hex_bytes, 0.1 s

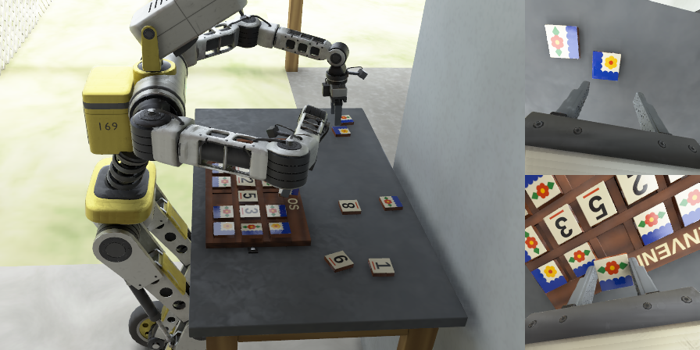R 98 852 1248, -23 97 3, 15 0 99, 50. L 269 847 1650, 8 100 0, 4 0 -100, 70. Base. Camera 1740, 2 55 84, 100 -4 0

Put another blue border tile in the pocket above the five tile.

84783786582980072EA0C85E7C38668148297895D8800800800
